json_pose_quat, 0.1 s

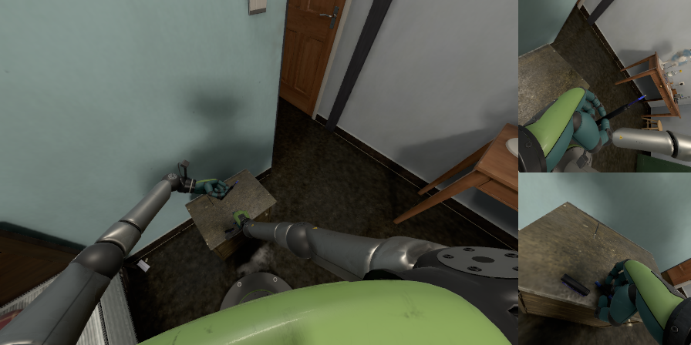R 480 10 -5, 6 11 -99, 97 21 8, 14, tips 17 27 104, 17 68 108, 7 44 74, -10 40 66, -22 40 59. L 490 23 306, -73 -66 -16, -64 59 49, 0, tips 18 -36 106, 19 -56 107, 6 -45 62, -10 -43 56, -22 -42 51. Camera 120 -19 949, 57 -15 -81, -25 -97 0
{"right": {"position": [0.480, 0.010, -0.005], "rotation": [0.010, -0.626, -0.778, -0.063], "gripper": 0.014, "thumb": [0.017, 0.027, 0.104], "index": [0.017, 0.068, 0.108], "middle": [0.007, 0.044, 0.074], "ring": [-0.010, 0.040, 0.066], "little": [-0.022, 0.040, 0.059]}, "left": {"position": [0.490, 0.023, 0.306], "rotation": [0.643, 0.447, -0.617, 0.068], "gripper": 0.000, "thumb": [0.018, -0.036, 0.106], "index": [0.019, -0.056, 0.107], "middle": [0.006, -0.045, 0.062], "ring": [-0.010, -0.043, 0.056], "little": [-0.022, -0.042, 0.051]}}

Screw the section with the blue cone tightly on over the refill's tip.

{"right": {"position": [0.479, 0.008, -0.007], "rotation": [0.008, -0.626, -0.777, -0.064], "gripper": 0.016, "thumb": [0.017, 0.026, 0.107], "little": [-0.021, 0.040, 0.059]}, "left": {"position": [0.491, 0.023, 0.306], "thumb": [0.018, -0.041, 0.103], "index": [0.020, -0.050, 0.103], "middle": [0.006, -0.045, 0.063], "ring": [-0.010, -0.043, 0.055]}}
